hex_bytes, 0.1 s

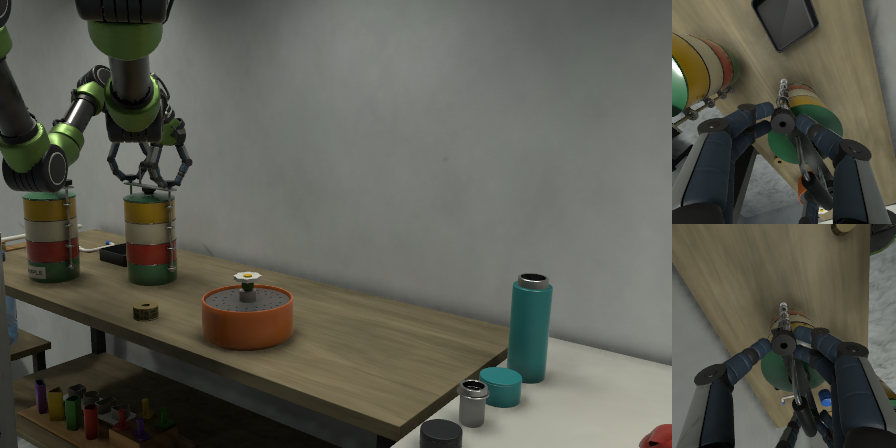R -401 257 1681, 0 100 -1, -75 -1 -66, 24, tips 0 -23 145, 12 19 147, -12 17 147. L -520 256 1769, 0 100 -1, 95 0 30, 24, tips 0 21 145, 12 -19 146, -12 -21 147. Base. Camera 1322, 0 21 98, 100 -2 0

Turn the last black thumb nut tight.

8008067FC8128035BDCFB80080F80E80081380380081D8038057FE8048017FC5ACCA2800800800800800800800800800800800800
